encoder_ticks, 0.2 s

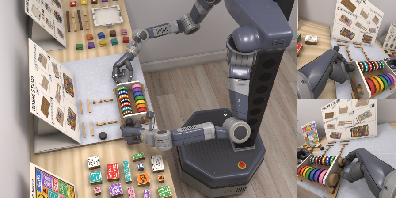R joints 45 28 -66 86 63 -45 24, 535 -14 46, -5 82 -58, 100 7 0, 30, tips 15 24 124, 24 69 125, 7 69 125, -10 40 66, -21 39 60. L joints 73 41 -71 76 93 -58 4, 538 245 47, 2 -85 -53, -99 -7 8, 15, tips 15 -25 124, 15 -66 125, 7 -45 63, -10 -43 56, -22 -42 51. Torso joints 545. Base. Camera 578 1304 1476, -8 -64 -77, -99 14 -2
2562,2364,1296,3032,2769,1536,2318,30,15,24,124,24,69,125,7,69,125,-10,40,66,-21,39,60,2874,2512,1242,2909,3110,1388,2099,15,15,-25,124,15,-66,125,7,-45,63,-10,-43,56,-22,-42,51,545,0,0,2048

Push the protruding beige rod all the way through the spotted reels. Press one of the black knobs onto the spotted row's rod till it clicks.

2562,2364,1296,3032,2769,1536,2318,30,15,24,124,24,69,125,7,69,125,-10,40,66,-21,39,60,2872,2508,1239,2917,3102,1394,2108,0,17,-42,120,18,-51,121,7,-44,63,-10,-43,56,-21,-42,51,545,0,0,2048
